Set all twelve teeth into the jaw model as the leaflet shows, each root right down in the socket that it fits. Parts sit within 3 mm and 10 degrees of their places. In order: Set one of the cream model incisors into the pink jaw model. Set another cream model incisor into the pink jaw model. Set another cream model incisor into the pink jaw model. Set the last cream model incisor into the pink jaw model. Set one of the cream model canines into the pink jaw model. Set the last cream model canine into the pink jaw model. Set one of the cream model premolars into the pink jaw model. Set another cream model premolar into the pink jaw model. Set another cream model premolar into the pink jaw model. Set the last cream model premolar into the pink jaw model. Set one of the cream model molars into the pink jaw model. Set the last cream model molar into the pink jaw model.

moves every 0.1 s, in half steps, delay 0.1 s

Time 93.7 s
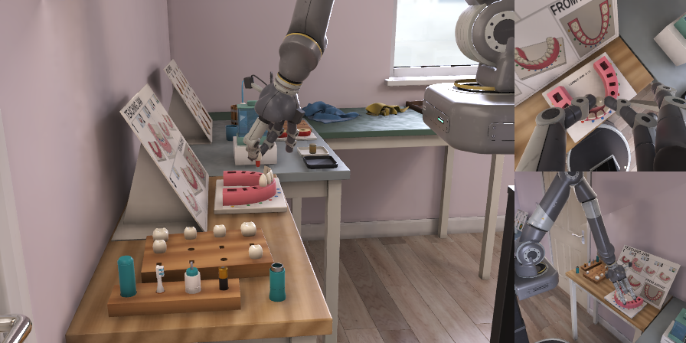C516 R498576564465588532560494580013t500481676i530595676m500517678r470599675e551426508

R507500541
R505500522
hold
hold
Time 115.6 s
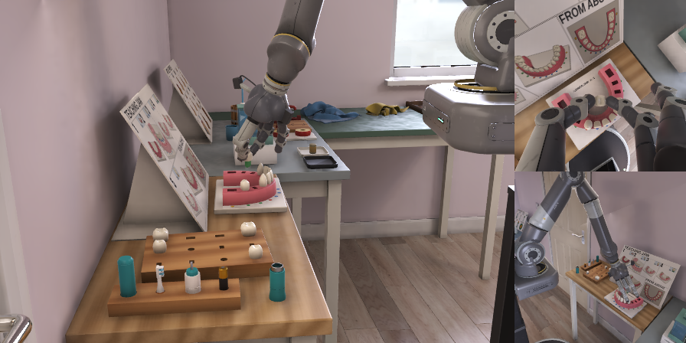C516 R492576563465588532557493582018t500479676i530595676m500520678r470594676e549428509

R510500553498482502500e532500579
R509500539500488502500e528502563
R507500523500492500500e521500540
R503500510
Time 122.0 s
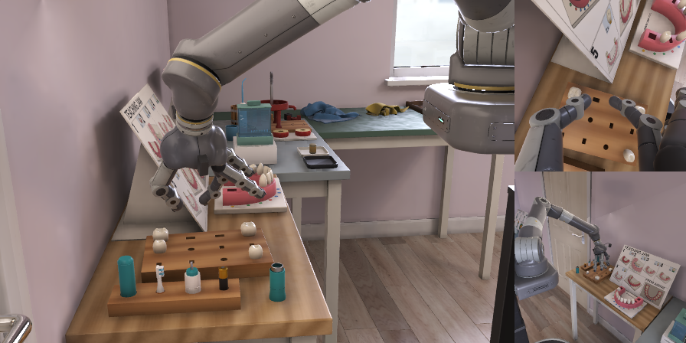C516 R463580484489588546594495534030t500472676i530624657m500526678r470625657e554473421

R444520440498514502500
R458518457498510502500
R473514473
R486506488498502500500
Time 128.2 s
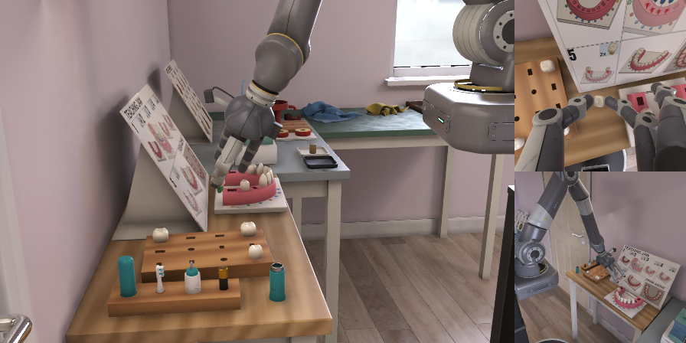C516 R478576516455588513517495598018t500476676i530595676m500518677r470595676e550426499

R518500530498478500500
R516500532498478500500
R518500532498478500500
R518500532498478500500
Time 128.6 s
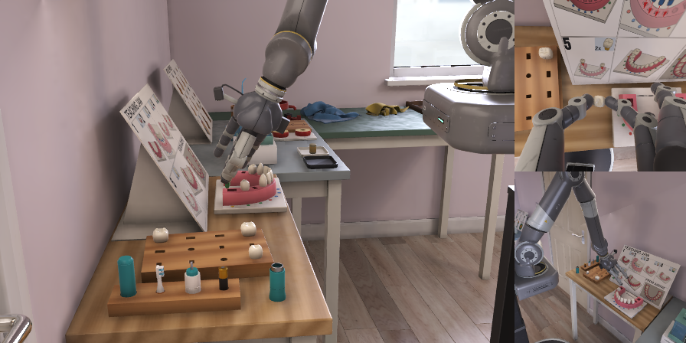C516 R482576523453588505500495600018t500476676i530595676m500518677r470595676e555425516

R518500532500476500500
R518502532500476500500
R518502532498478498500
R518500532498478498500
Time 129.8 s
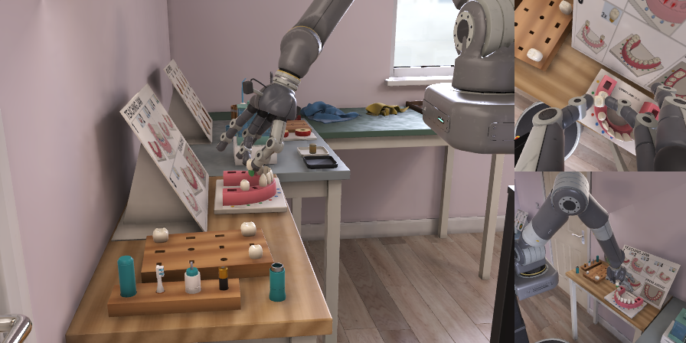C516 R494576545458588479447495585018t500476676i530595676m500518677r470595676e589442568

R503500508
hold
hold
hold
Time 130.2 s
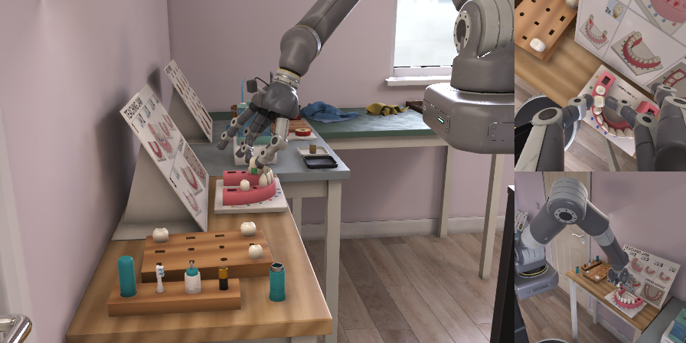C516 R496576547460588476442495581018t500476676i530595676m500518677r470595676e593445572

R500512498500498500500
R500524498
R500528500
R500526500
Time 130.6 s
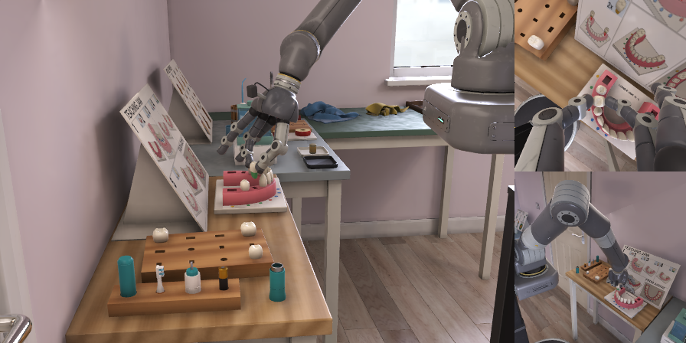C516 R496579547460588476441496581018t500476676i530595676m500518677r470595676e592447573

R500522500
R500518500
R500514500
R500512500
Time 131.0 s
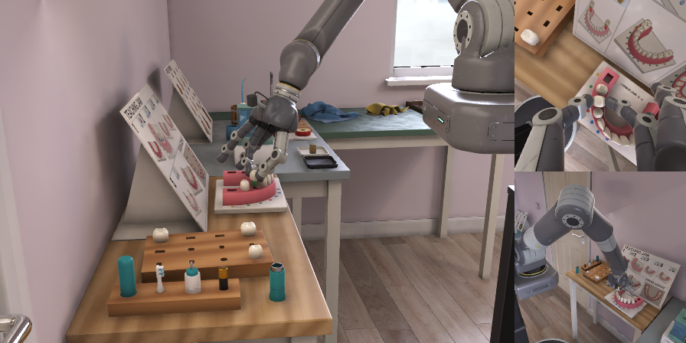C516 R496584547460588476441496581018t500476676i530595676m500518677r470595676e589449574

R500512500
R500512500
R500512500
R500514500
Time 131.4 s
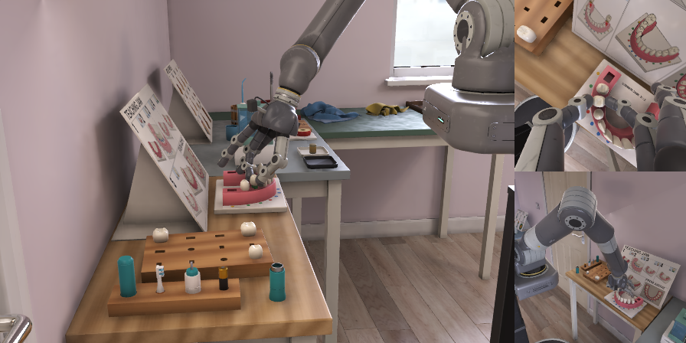C516 R496587547460588476441496581018t500476676i530595676m500518677r470595676e587451575

R500512502
R500508502
hold
R500502500
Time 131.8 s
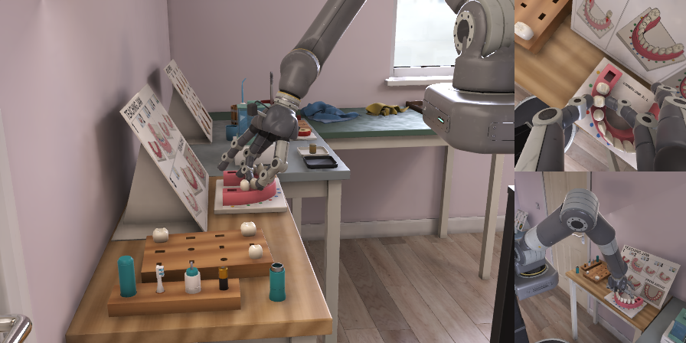C516 R496589547460588476441496581018t500476676i530595676m500518677r470595676e586452575

hold
hold
Rt500502499m500495498
Rt500499500m500499500
Rt500498500m500501500
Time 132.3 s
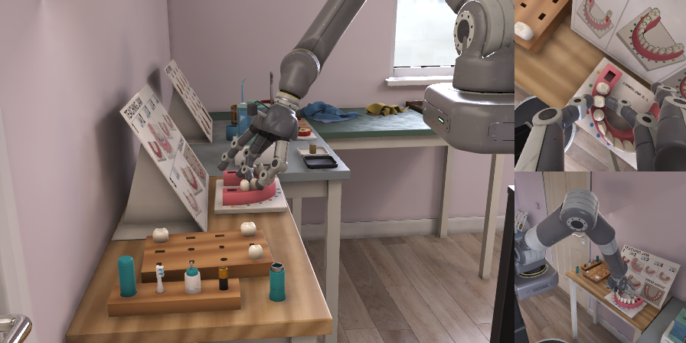C516 R496589547460588476441496581018t500476676i530595676m500518677r470595676e585452575

Rt500497500m500503500
Rt500496500m500504500
hold
Rt500499500i500510495m500504500r500510495
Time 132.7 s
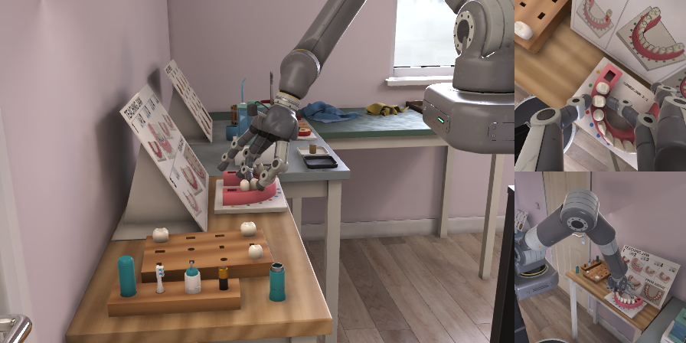C516 R496589547460588476441495581024t500473676i530595676m500521678r470595676e585452575

Ri500517491m500503500r500517491
Ri500522486r500517490
R500498500r500516489
R500492500i500512490m500501500r500513490
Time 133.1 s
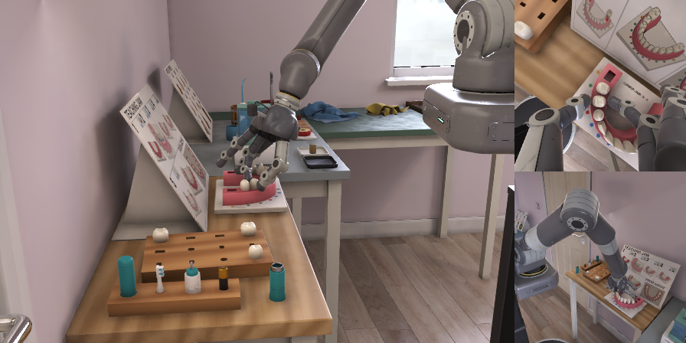C516 R496589547460588476441495581029t500472676i530611668m500524678r470609669e585452575

R500484500i500508493r500510493
R501476494500496500500r500506495
R500472484500492500500i500503498r500503497
R500472464500486500500i500502499
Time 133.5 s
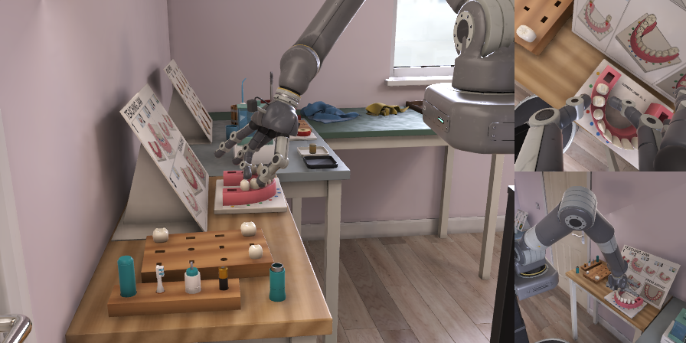C516 R496586547460588475440495580030t500472676i530623658m500525678r470624658e587450575

R499476440500478500500r500503497
R498482420500470500500r500503497e486502498
R497486406500466498500r500503497e474506499
R498492398500462498500
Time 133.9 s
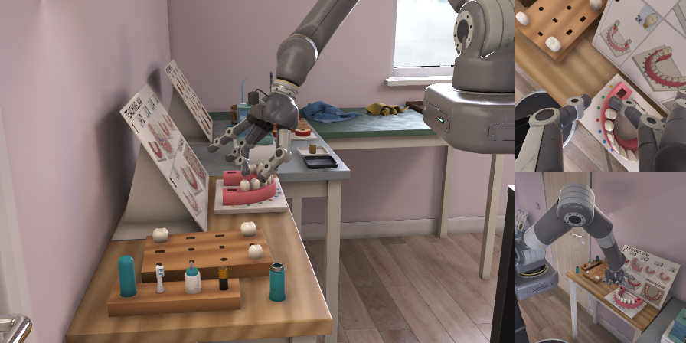C516 R495580535464588470428495570030t500472676i530625657m500525678r470619662e587448573

R497498396500460498500r500503497
R497500396500462500500r500503497
R497500396500462500500
R497498396500462500500
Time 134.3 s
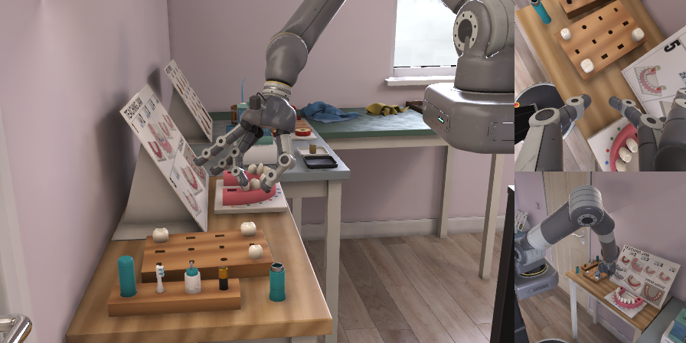C516 R495580512475589461411495546030t500472676i530625657m500525678r470617664e576450571

R497498396502462500500e435518480
R497502396502462500500r500506495e431522476
R497506396500462500500
R498510400500464500500
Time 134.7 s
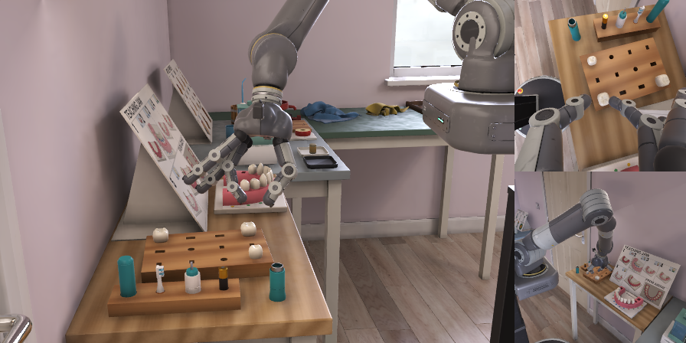C516 R495580488487589457402495518030t500472676i530625657m500525678r470616664e561453566

R497518412500468500500r500505496
R500520432500474500500r500505496
R499512456500484500500r500505496
R499506478500492500500r500504496
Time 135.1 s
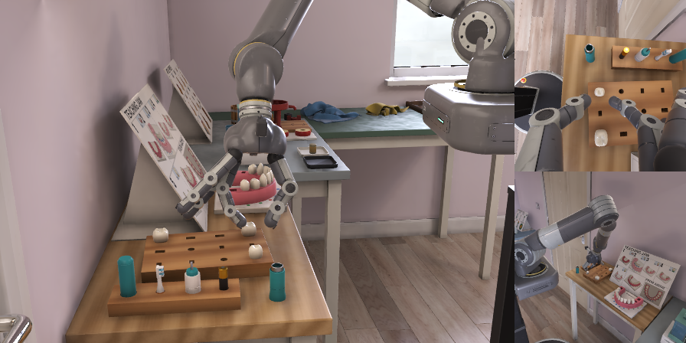C516 R495583469499590456400495493030t500472676i530625657m500525678r470621661e545459558

R501502492
hold
hold
R500510500
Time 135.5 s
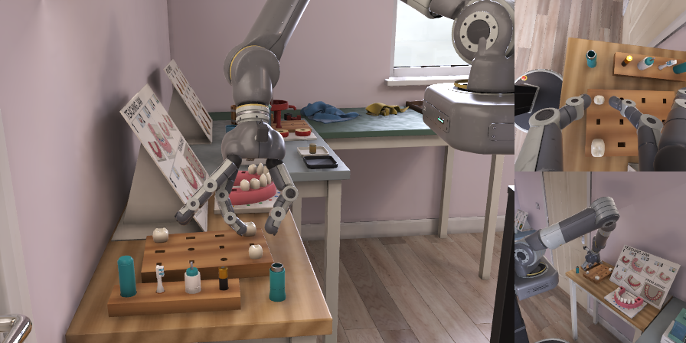C516 R495584466500590456401495490030t500472676i530625657m500525678r470624657e543460557

R498524500
R498530500
R500530500
R500526502
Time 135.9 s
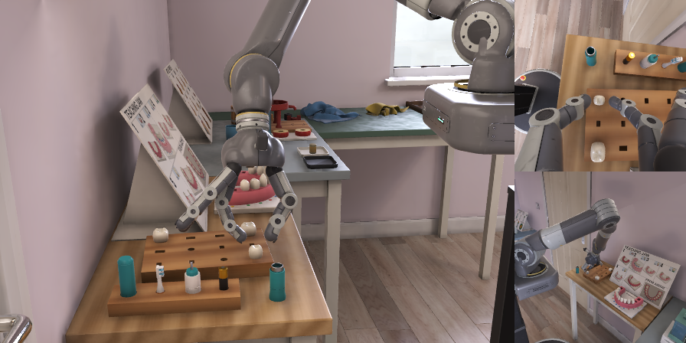C516 R494588466501590456401496490030t500472676i530625657m500525678r470624657e541463556

R500520500e492512501
R500514500e494510501
R500508500e496504498
Re498500498
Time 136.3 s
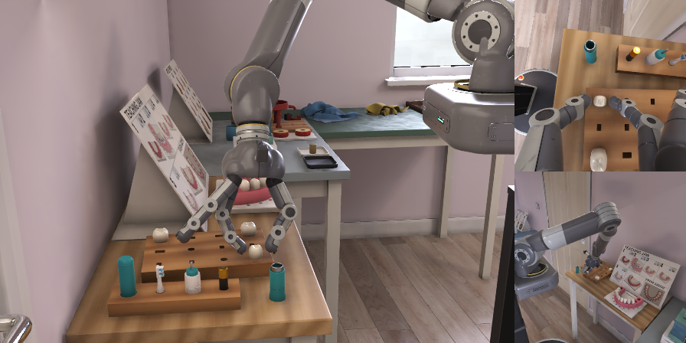C516 R494593466501590455401496490030t500472676i530625657m500525678r470624657e539466556

hold
hold
Rt500504500m500496500
R500500500t500505500
Rm500496500
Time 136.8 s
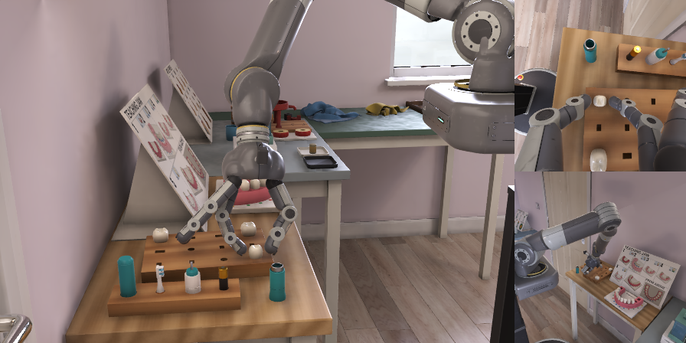C516 R494593466500590456401495490029t500473676i530625657m500525678r470624657e538466556

Rt500505500m500496500
Rt500505500m500496500
Rt500502500m500495500
Rt500502499m500496499r500499501
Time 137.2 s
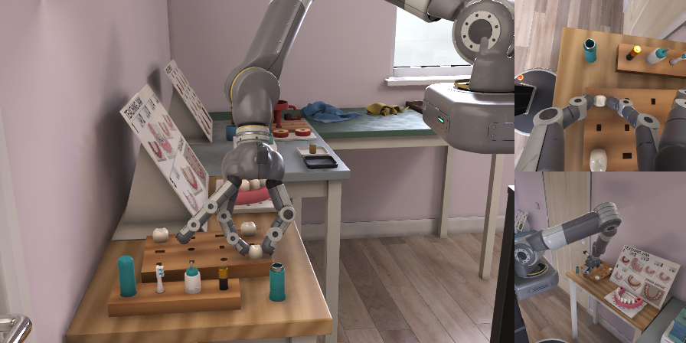C516 R494593466500590456401495490019t500478676i530625657m500521678r470624657e538466556

Rt500504498i500496504m500492497r500494505
Rt500505498i500491508r500493506
Rt500507498m500491497r500492506
Ri500492506r500492506
Ri500492506r500492506
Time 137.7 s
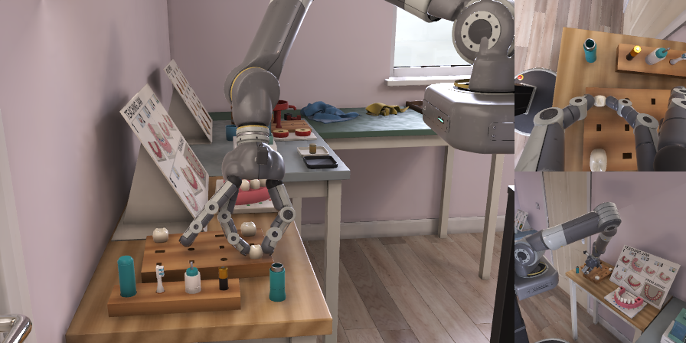C516 R494593466500590456401495490018t500478676i530618663m500519678r470618662e538466556

Ri500492506r500492505
R500496500i500492505r500492505
R500490500i500496502r500492505
R500482500t500506498i500499501r500492505
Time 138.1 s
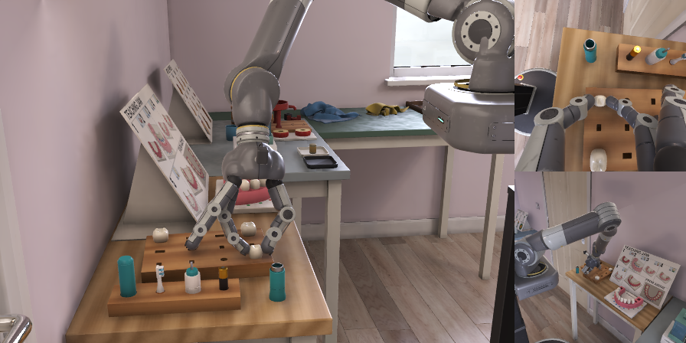C516 R494593466500590456401495490018t500478676i530608670m500520678r470608669e538465556

R500476502i500496502r500492504
R501470510500504500500r500493504
R500466518500510500500i500497501r500494503
R500464536500518500500i500497502
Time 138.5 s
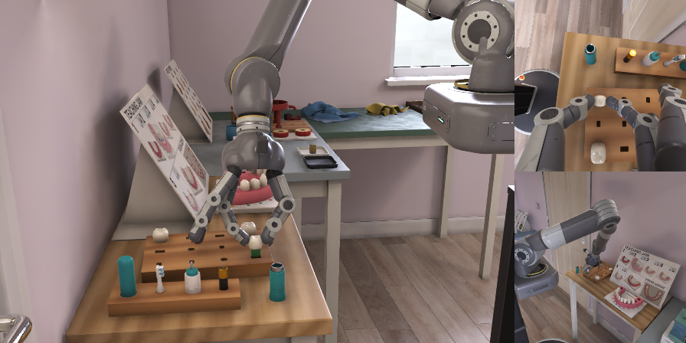C516 R494588467500590456401495491018t500478676i530603673m500520678r470599674e541462557

R499464555500526500500i500496502
R498466567500532500500e564464527
R499470575500536500500
R499478579500536498500
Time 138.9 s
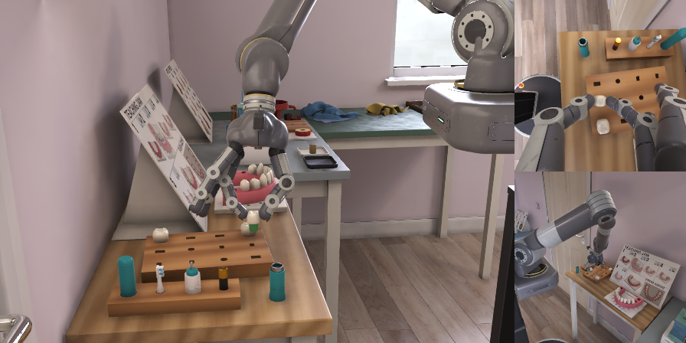C516 R494580478491590457401495510018t500478676i530599675m500520678r470595676e553453560

R497482577500536498500i500498501
R497490577500538500500
R497494577500538500500
R499498577500538500500
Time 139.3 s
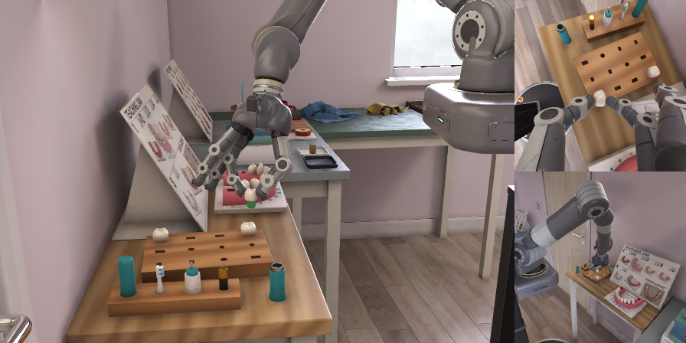C516 R493576495480590461407495538018t500478676i530597676m500520678r470595676e566446563

R498500579500538500500
R497500577500538500500
R497500577500538500500
R497500577502538500500
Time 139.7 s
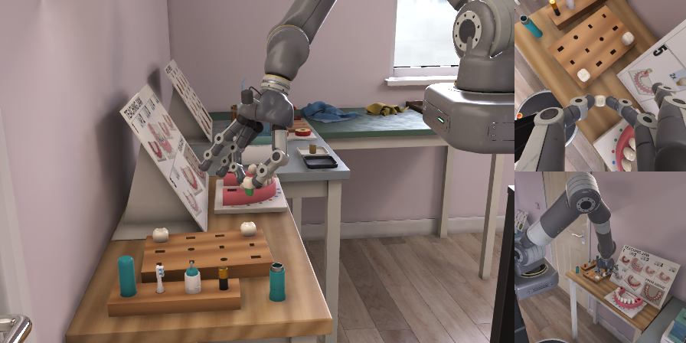C516 R492576512469590468422496563018t500478676i530597676m500520678r470595676e574440562

R497500575502536500500
R497500575500538500500
R497498577500538500500
R497498577502538502500
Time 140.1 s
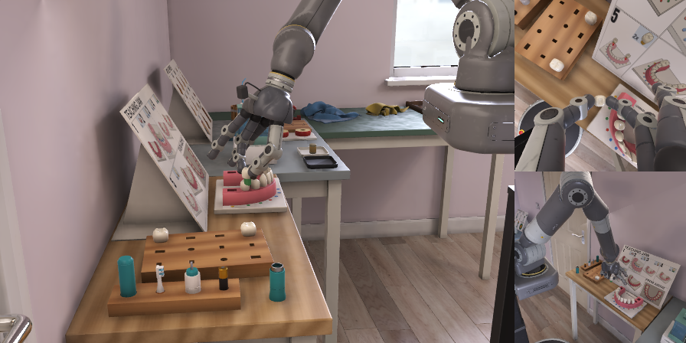C516 R492576529462590478444496582018t500478676i530597676m500520678r470595676e578436559

R495500577502538500500
R495500575502538500500
R495500575502538500500
R497500577502538500500
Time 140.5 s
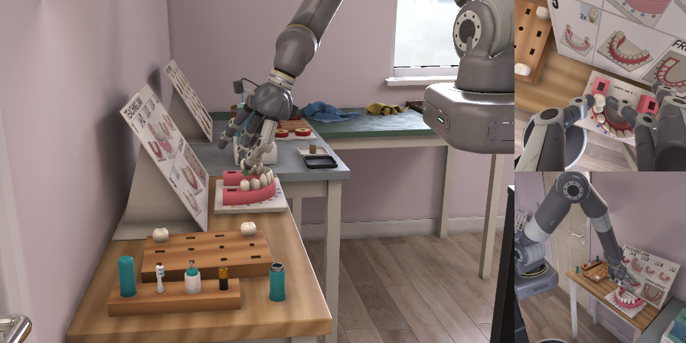C516 R491576547457590490470496595018t500478676i530597676m500520678r470595676e577433555

R495498577500538500500
R495498575500538500500
R495500575502536500500
R496500565502534500500
